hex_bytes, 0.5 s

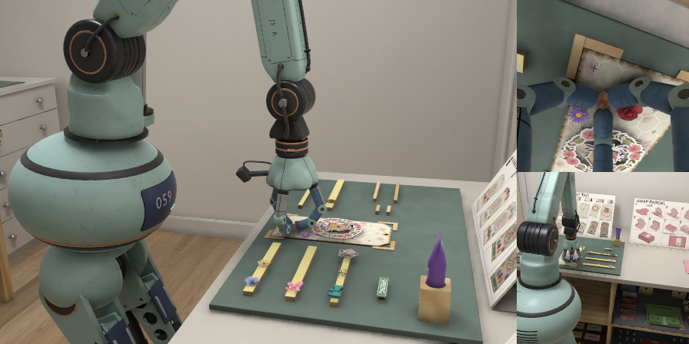R 56 428 993, 0 100 0, 46 0 89, 12, tips 0 -14 132, 12 7 133, -13 8 132. Base. Camera 446, -1 30 95, 100 2 0

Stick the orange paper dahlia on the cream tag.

8037FE82D800800800EE28007F181181480780D7EF802804800800800
